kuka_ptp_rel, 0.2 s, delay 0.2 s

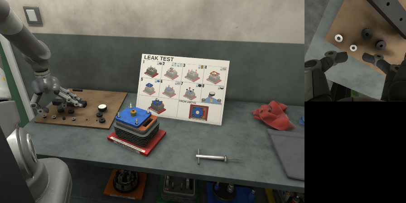R joints -19 31 -16 105 -2 53 57, 591 54 60, 0 -1 -100, 27 -96 1, 33, tips 0 -30 158, 30 124 157, 0 27 161, -30 122 159. Torso joints 710. Base. Camera -328 -270 622, 85 -14 -52, -16 -99 0

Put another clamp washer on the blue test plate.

PTP_REL {A1 0.03, A2 0.09, A3 0.03, A4 0.04, A5 0.08, A6 -0.14, A7 0.00}
GRIP(33.7)
